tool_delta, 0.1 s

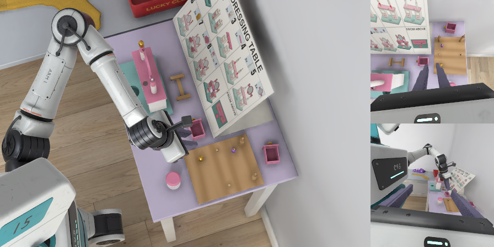R -83 1296 76, -19 17 97, 98 1 20, 128. L 4 1445 435, 40 89 21, 45 1 -89, 25. Base. Camera 2350, 0 95 32, 100 0 0

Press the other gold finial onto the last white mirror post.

R500500500 L483524536493501511500 B500500500
